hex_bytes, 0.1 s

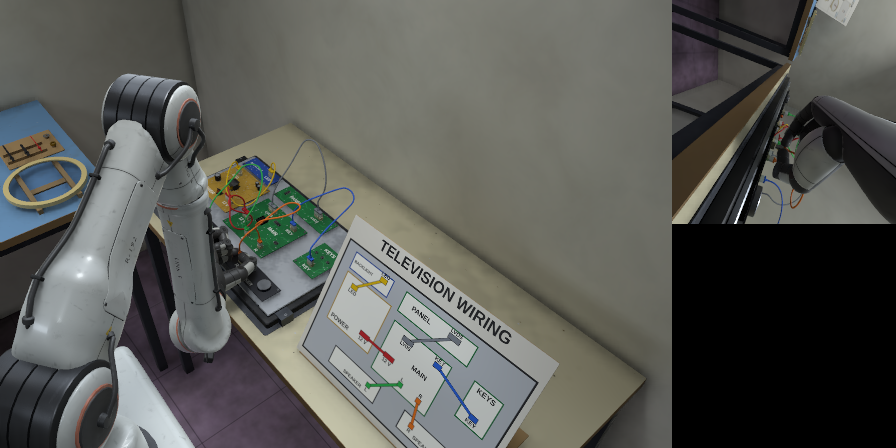R -199 906 915, 56 30 77, -80 -6 60, 0, tips 25 52 154, 26 79 156, 9 64 89, -15 61 79, -31 59 72. Base. Camera 967, 0 67 74, 100 0 0

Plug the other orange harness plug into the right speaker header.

80C80280F800800800FFF800800800800800800800800800800800800800800800800800800
